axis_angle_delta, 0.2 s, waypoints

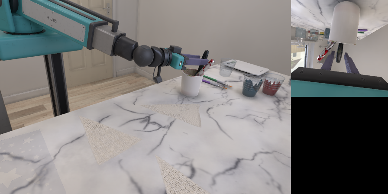R 639 493 147, 27 95 -13, -96 27 0, 41. Camera 1081 -229 394, -64 61 -47, 66 75 7

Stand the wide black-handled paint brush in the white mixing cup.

position: 0.0 -0.2 0.0; rotation: 0.74 -0.66 -0.11 0.5
